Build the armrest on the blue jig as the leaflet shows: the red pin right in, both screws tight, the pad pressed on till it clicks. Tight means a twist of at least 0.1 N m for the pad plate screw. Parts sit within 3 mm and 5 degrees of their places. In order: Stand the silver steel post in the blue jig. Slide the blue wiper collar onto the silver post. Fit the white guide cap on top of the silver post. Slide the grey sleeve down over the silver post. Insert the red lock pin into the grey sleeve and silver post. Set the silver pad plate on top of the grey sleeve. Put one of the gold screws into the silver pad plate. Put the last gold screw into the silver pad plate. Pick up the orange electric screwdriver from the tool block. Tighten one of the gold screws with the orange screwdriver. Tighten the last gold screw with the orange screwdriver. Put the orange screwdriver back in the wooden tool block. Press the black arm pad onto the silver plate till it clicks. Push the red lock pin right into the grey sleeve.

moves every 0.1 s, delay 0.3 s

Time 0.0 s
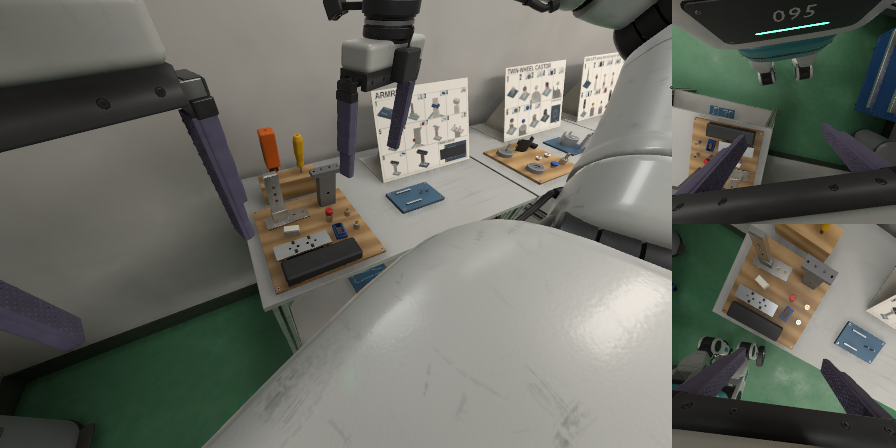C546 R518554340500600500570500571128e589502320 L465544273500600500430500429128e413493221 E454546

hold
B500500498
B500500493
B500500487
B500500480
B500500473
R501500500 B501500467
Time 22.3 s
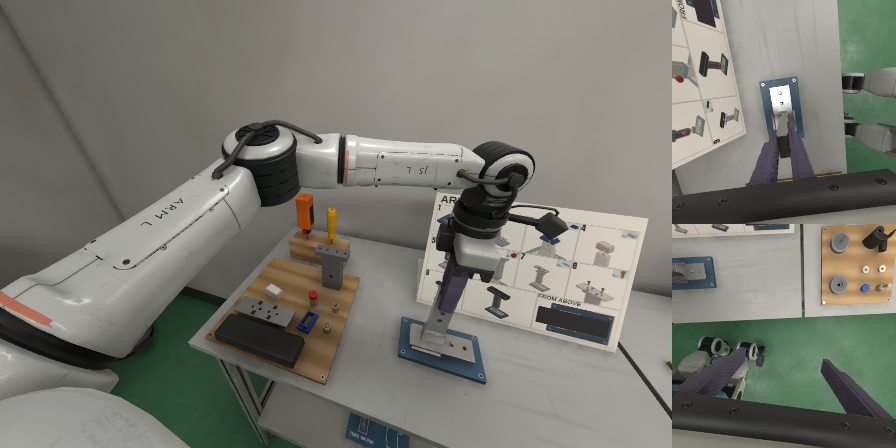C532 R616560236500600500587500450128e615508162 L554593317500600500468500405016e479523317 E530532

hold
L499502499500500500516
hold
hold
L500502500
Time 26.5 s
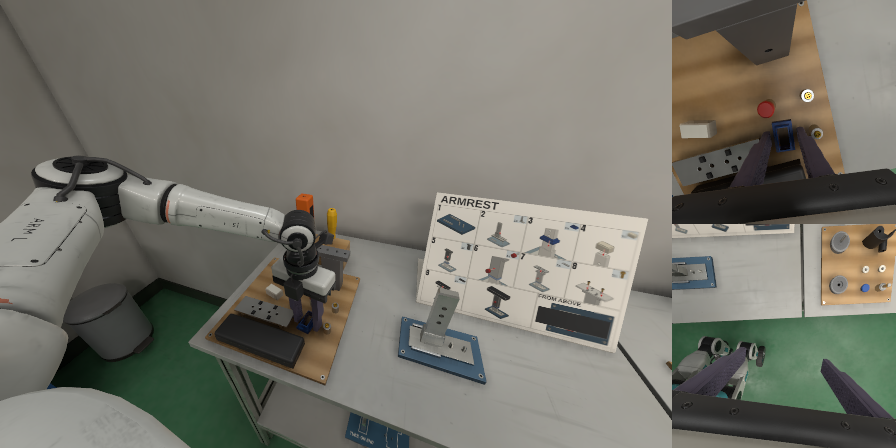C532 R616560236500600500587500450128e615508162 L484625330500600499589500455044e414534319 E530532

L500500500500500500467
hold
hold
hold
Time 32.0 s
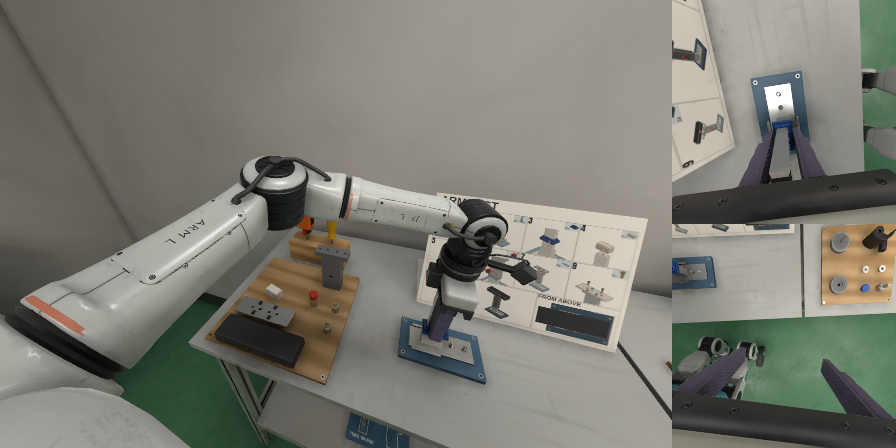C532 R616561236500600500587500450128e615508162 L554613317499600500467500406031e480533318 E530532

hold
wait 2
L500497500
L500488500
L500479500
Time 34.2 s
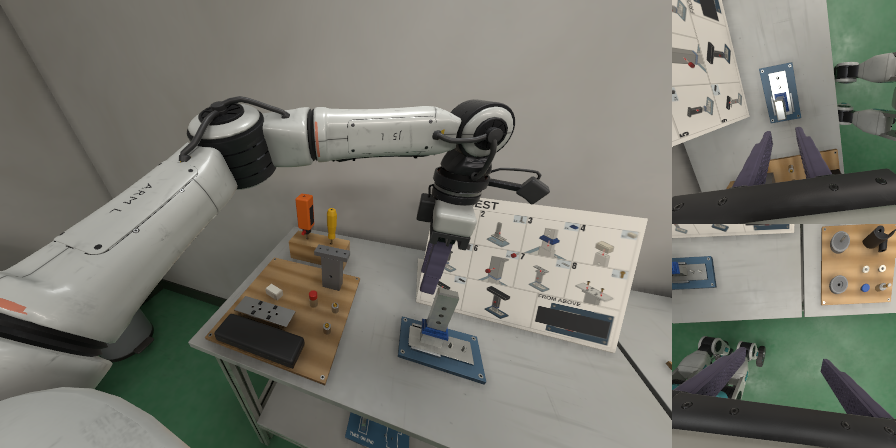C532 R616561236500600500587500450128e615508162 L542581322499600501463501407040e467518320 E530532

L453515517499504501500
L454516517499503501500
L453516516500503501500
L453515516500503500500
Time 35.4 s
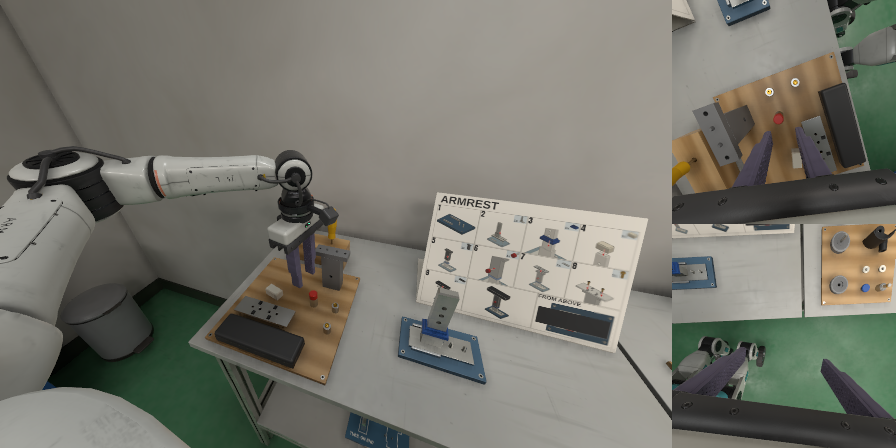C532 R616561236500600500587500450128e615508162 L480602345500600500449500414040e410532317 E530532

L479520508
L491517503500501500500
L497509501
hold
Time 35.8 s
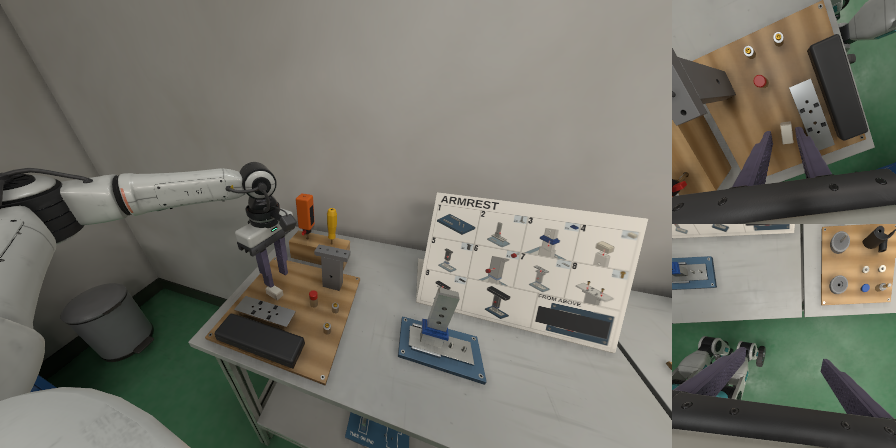C532 R616560236500600500587500450128e615508162 L461610352500600500445500417040e399537310 E530532

hold
hold
hold
L501511500
L501521500
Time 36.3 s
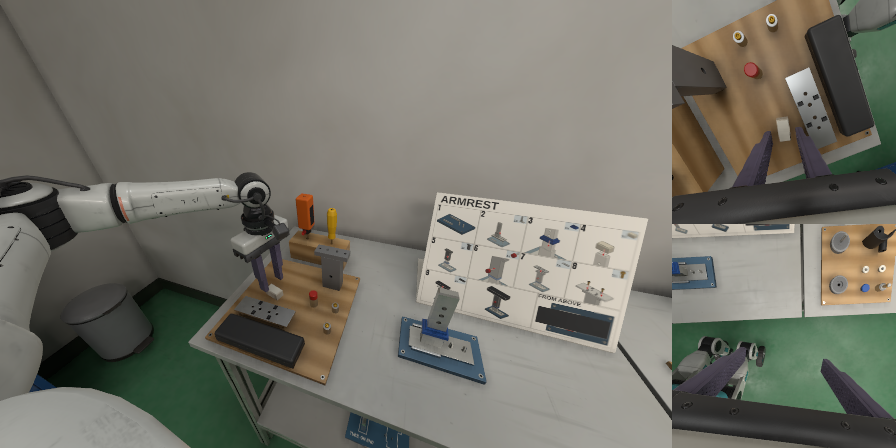C532 R616560236500600500587500450128e615508162 L459615353500600500444500417040e397539310 E530532

R500500500 L500523500
L500519500
L500511500
L500504500
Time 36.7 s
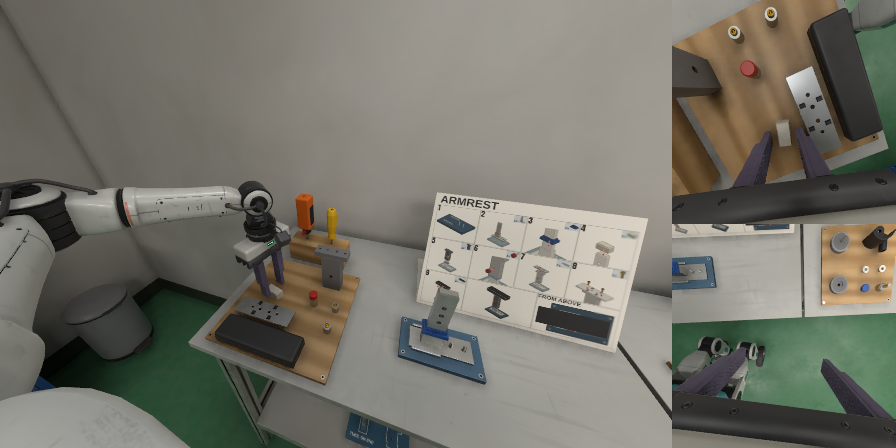C532 R616560236500600500587500450128e615508162 L459620353500600500444500417040e398540310 E530532

hold
L500500500500500500460
hold
hold
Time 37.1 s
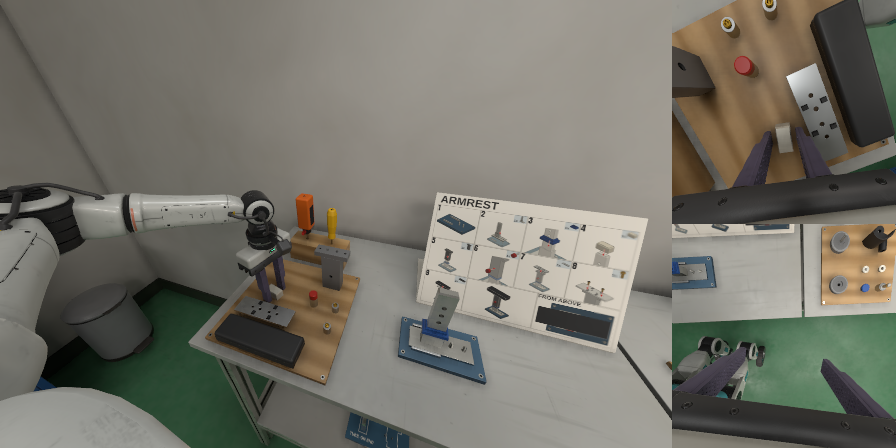C532 R616560236500600500587500450128e615508162 L459625353500600500444500417040e399541311 E530532

hold
hold
hold
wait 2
L500488500
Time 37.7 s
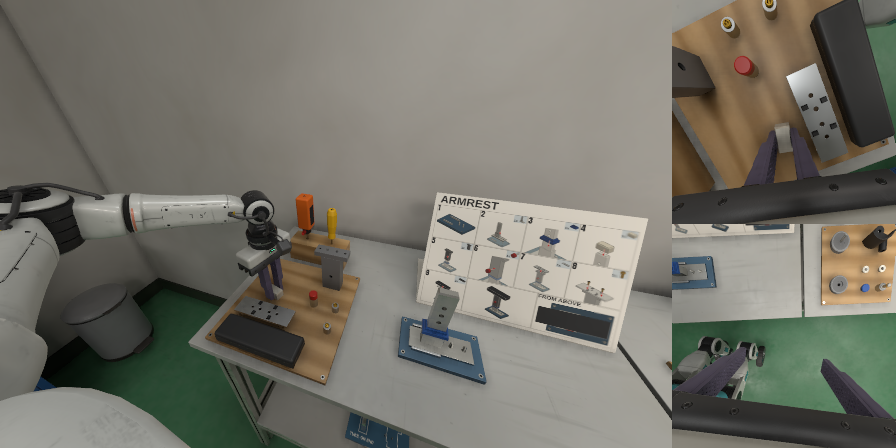C532 R616560236500600500587500450128e615508162 L459625353500600500444500417022e399541311 E530532

L502477499e500490499
L514472494500498500500e506489504
L527472490500497501500
L537475486500497501500
L542477485500497500500
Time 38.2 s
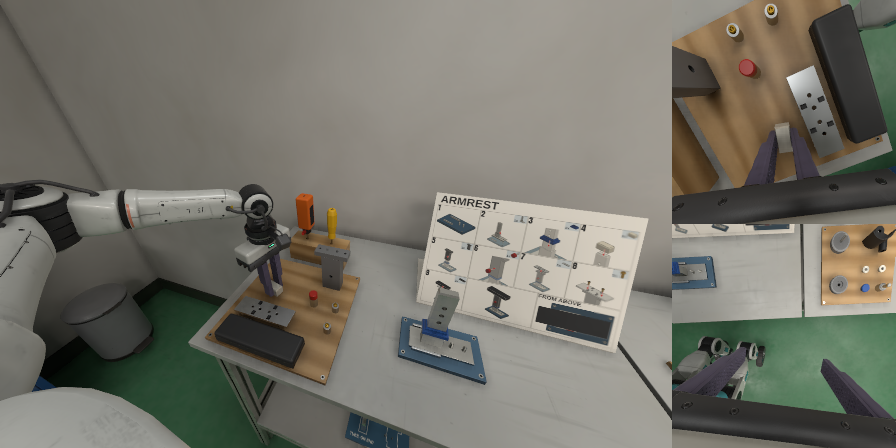C532 R616560236500600500587500450128e615508162 L459620353500600500444500417022e398539310 E530532

L544478484500497500500
L545479483500497500500e532487515
L545479483500497499500e533485513
L545479484500497499500e535484511
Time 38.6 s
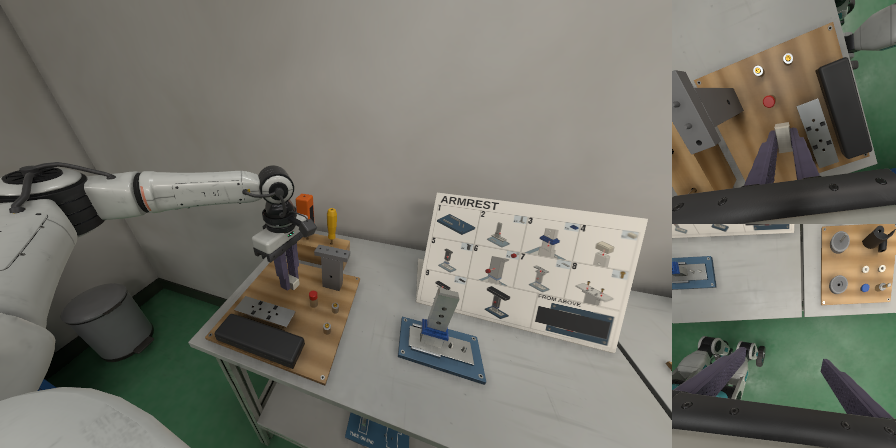C532 R616561236500600500587500450128e615508162 L474608347499600501448500415022e406535316 E530532

L544479484499497499500
L544479484499497500500
L544479484500497500500
L545479484501497499500
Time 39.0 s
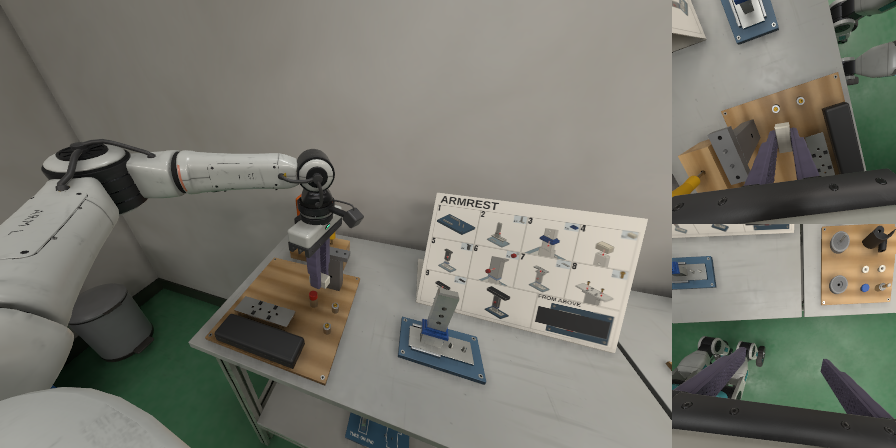C532 R616561236500600500587500450128e615508162 L494599339499600501452500412022e422529322 E530532

L544479484500497499500
L544478484500497499500
L545479484
L545479483500498500500e544485490
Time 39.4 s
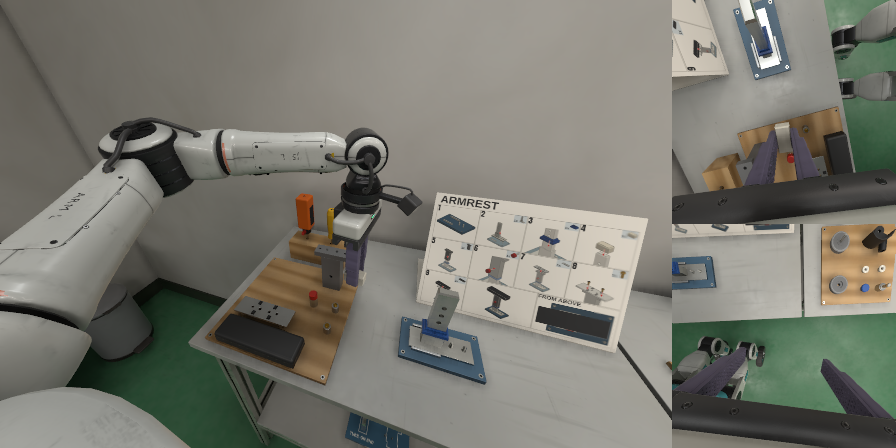C532 R616560236500600500587500450128e615508162 L514589332499600500457500410022e440523324 E530532

L544479484500497500500
L544481484501496499500
L542492485501496499500
L537504487500497499500
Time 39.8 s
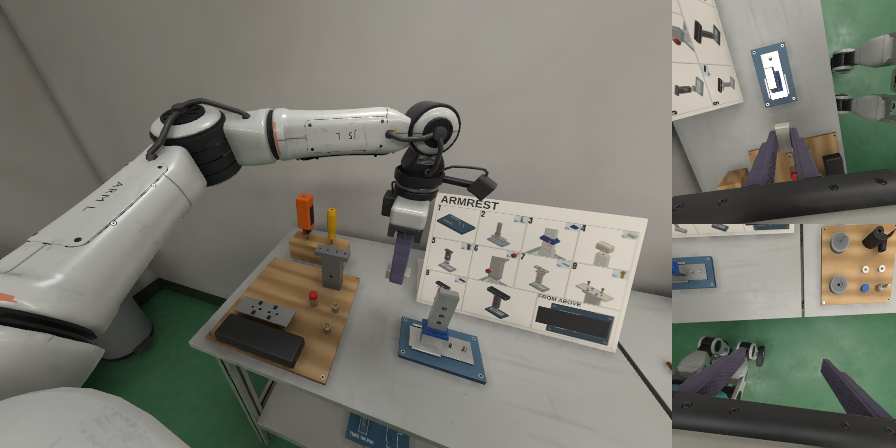C532 R616560236500600500587500450128e615508162 L534580324499600500460499408022e460517321 E530532

L523514492500497499500
L509518497
L501513500
hold
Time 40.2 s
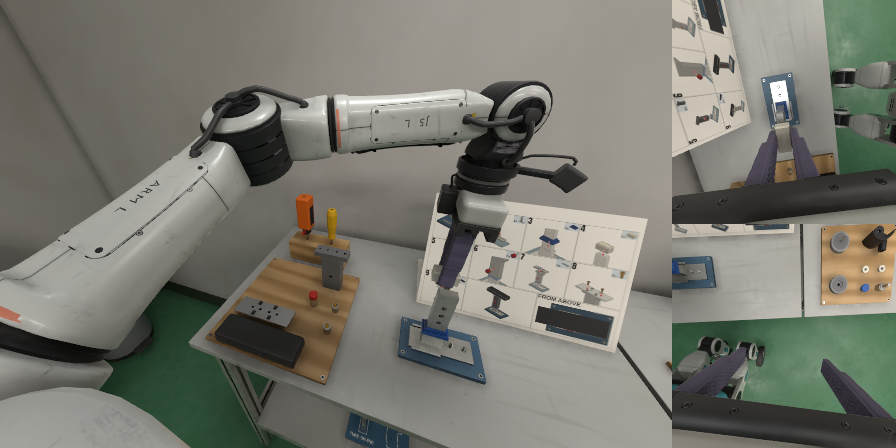C532 R616561236500600500587500450128e615508162 L552576318499600500465500406022e478516315 E530532

hold
L500500500
hold
L500504501500499500500
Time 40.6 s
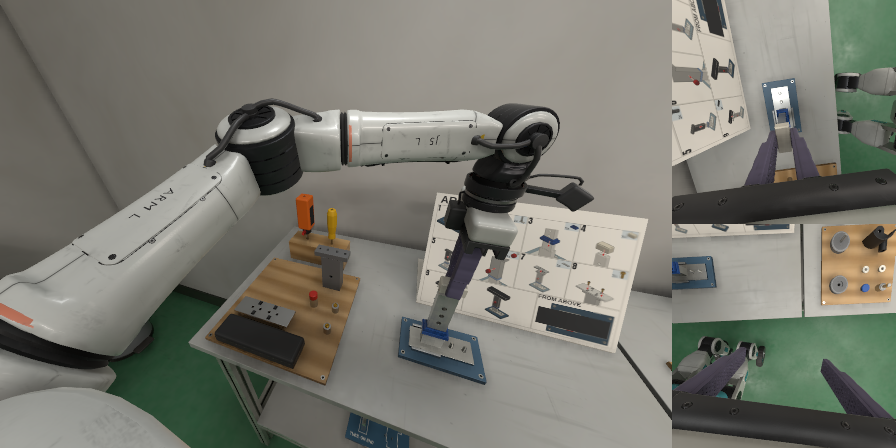C532 R616561236500600500587500450128e615508162 L555581317500600500467500406022e479518315 E530532

L500507502
L499508502
L499507501
L500507500
L500508500
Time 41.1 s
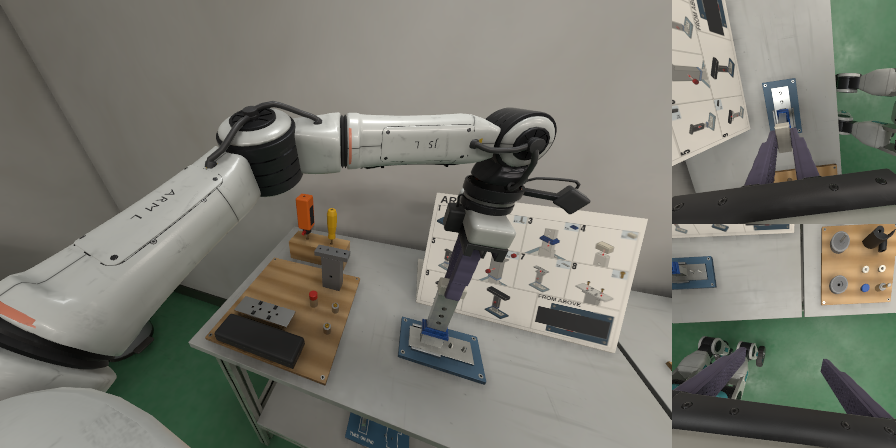C532 R616561236500600500587500450128e615508162 L555583317500600500468500405022e479519315 E530532

L500508500
L500507500
L500505500
hold
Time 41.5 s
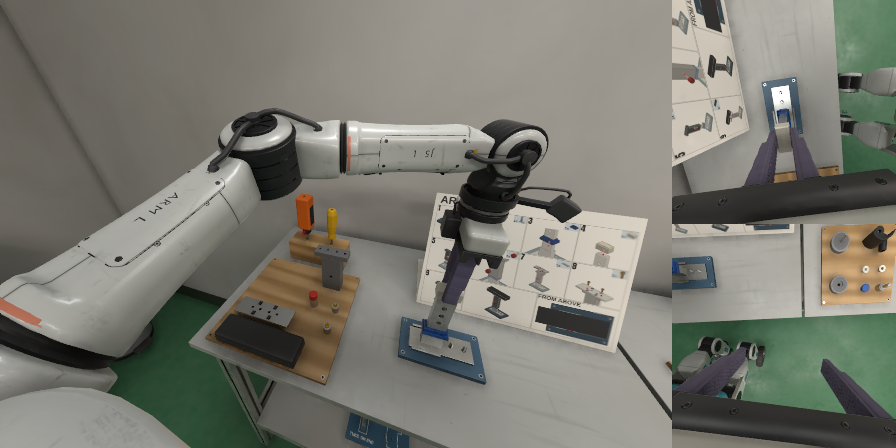C532 R616561236500600500587500450128e615508162 L554586317500600500468500405022e479520316 E530532

hold
L500500500
hold
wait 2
L500500500500500500516
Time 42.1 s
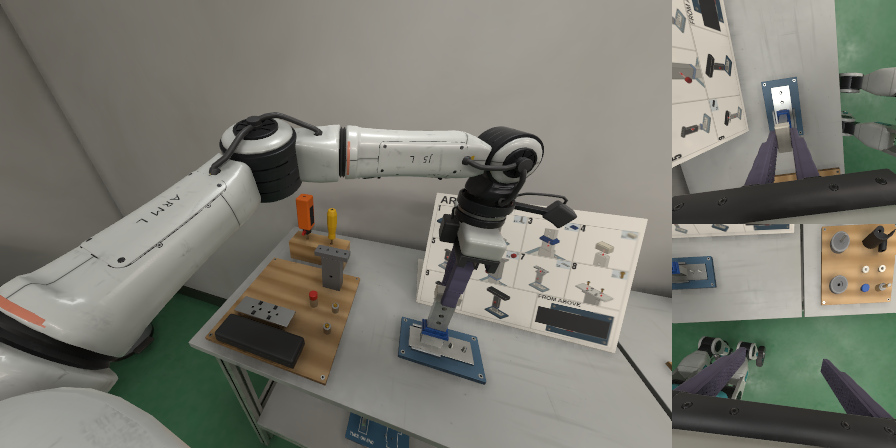C532 R616561236500600500587500450128e615508162 L554588317500600500468500405022e479521316 E530532

hold
hold
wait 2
L500493500
L500484500500500500511
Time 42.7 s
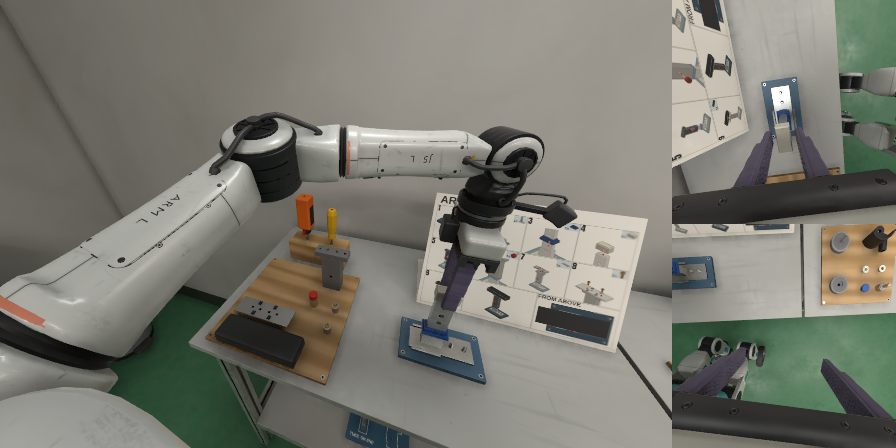C532 R616561236500600500587500450128e615508162 L554588317500600500468500405038e479521316 E530532

L498476501
L494473504
L482483514
L468496525
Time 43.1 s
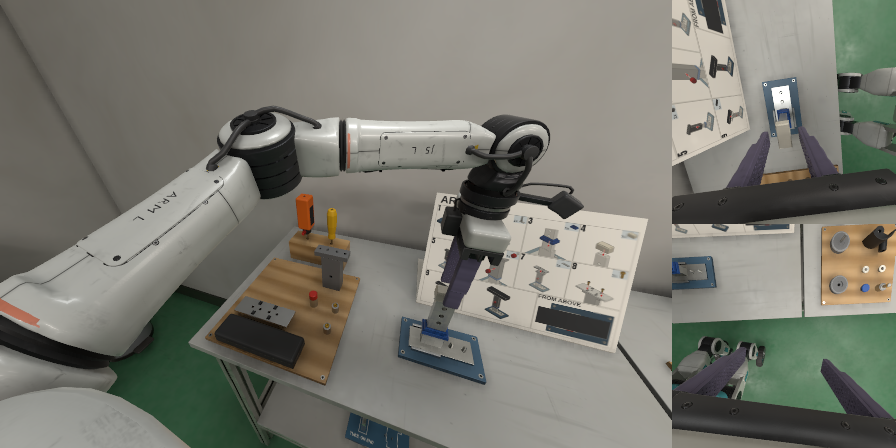C532 R616561236500600500587500450128e615508162 L554583317500600500468500405049e479520315 E530532

L460503531
L459504532
L460504531
L460504531
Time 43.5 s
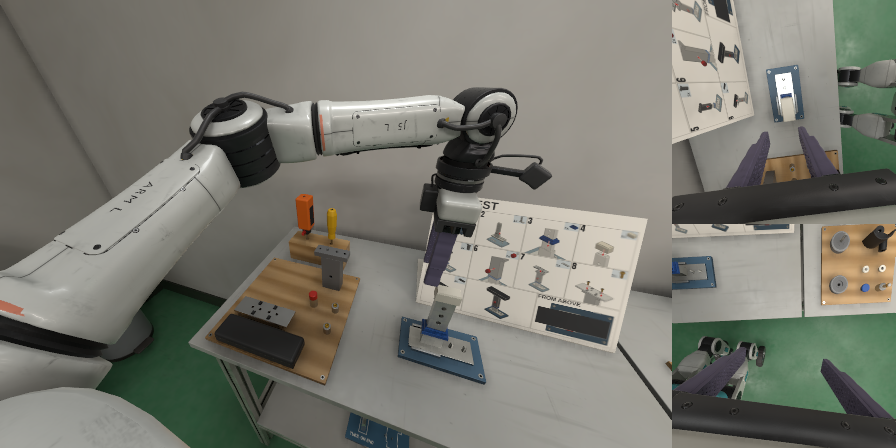C532 R616561236500600500587500450128e615508162 L544577325500600500468501405049e471517318 E530532

L460504531
L459504531e469503503
L459504531500499501500e470502501
L460504531
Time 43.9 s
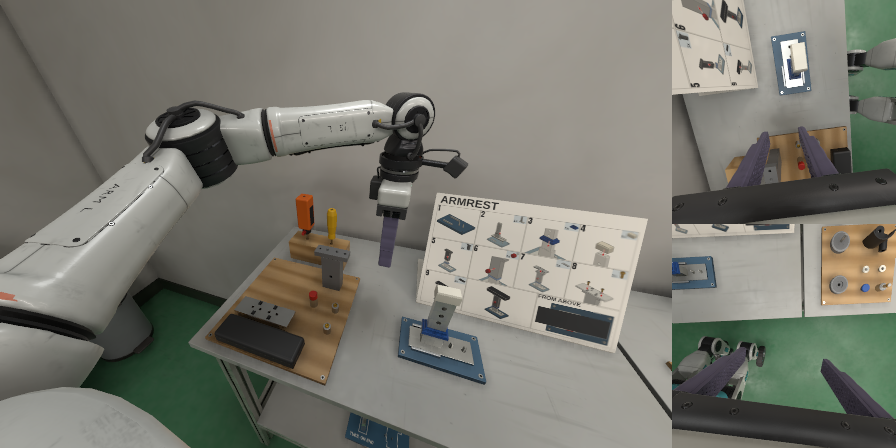C532 R616561236500600500587500450128e615508162 L526579340501600500468500405049e455519323 E530532

L462506530
L464508528
L475512520
L487517510
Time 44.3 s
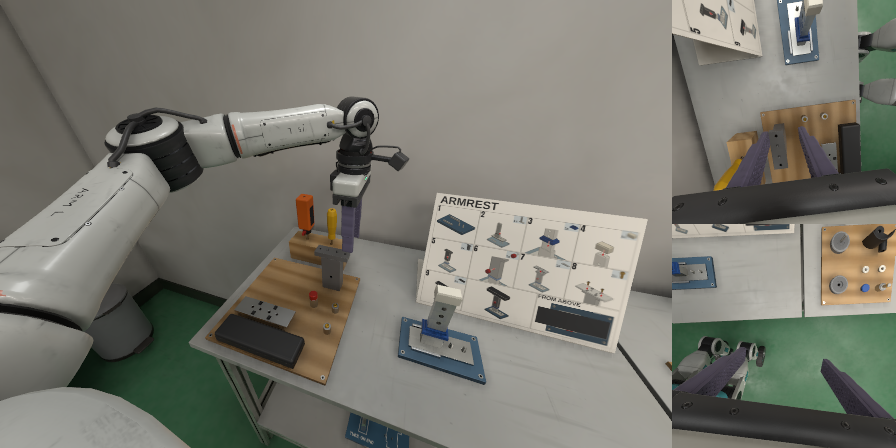C532 R616561236500600500587500450128e615508162 L508581354500600500468500405049e441521324 E530532

L496513503
hold
hold
L501510500500501500500
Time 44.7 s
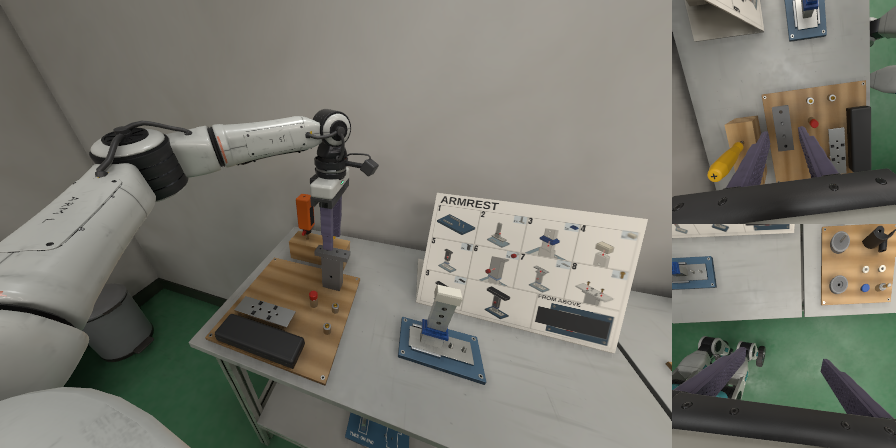C532 R616561236500600500587500450128e615508162 L499587361500600500468500405049e434525324 E530532

L501521500
L500529500
L500532500
L500528500
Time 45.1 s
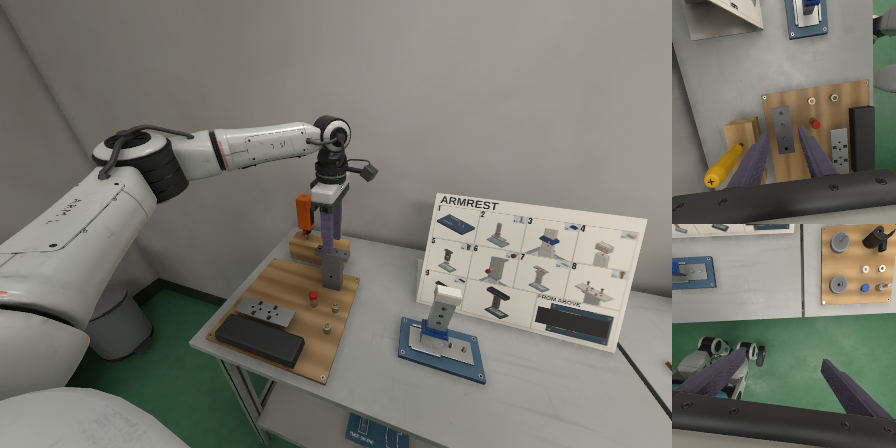C532 R616561236500600500587500450128e615508162 L499590361500600500468500405049e434526324 E530532

L500521500
L500511500
hold
hold
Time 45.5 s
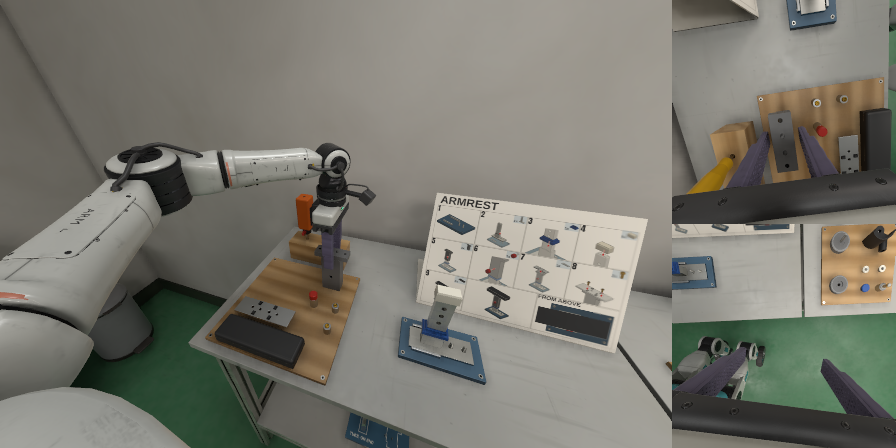C532 R616561236500600500587500450128e615508162 L499603361500600500468500405049e433532325 E530532

L500499500500500500460
L500500500500500500460
L500500500500500500460
L500500500500500500464
hold
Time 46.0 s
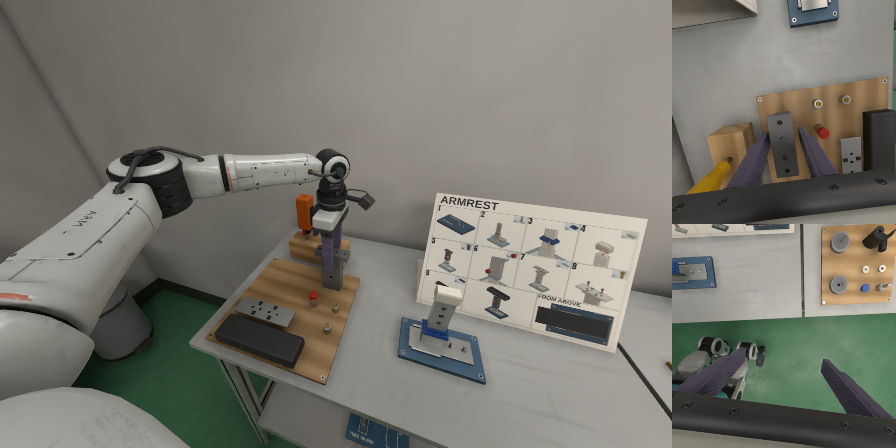C532 R616561236500600500587500450128e615508162 L499605361500600500468500405047e433533325 E530532

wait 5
L500490500
L500479500e500488498
L503470499
L507467495
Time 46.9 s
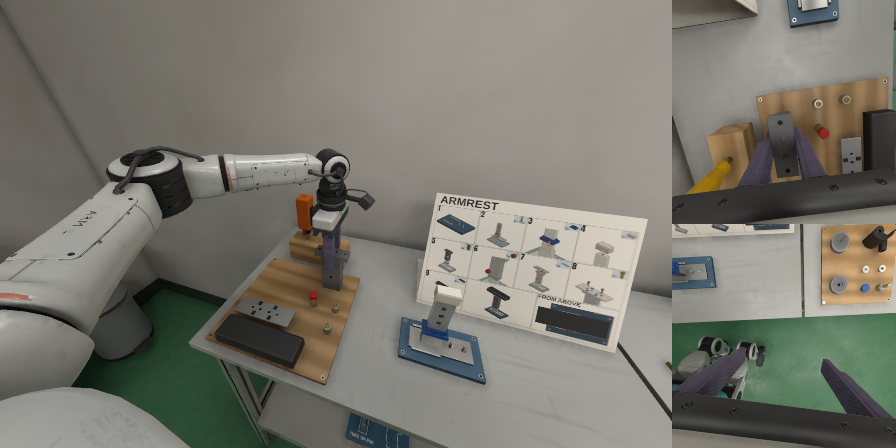C532 R616561236500600500587500450128e615508162 L499604361500600500468500405032e433533325 E530532

L518468486
L529470476
L534472473
L535472472
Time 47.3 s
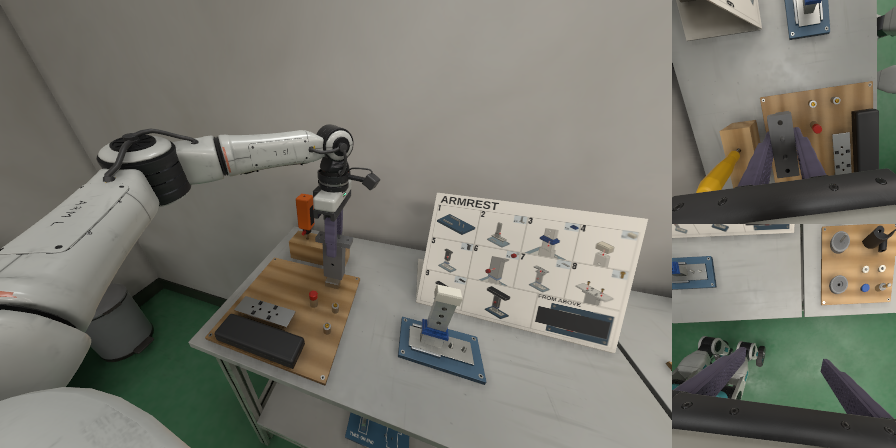C532 R616561236500600500587500450128e615508162 L502591359500600500468500405032e434527324 E530532

L535472473
L535472473
L534472473e529482492
L534472473e529481489
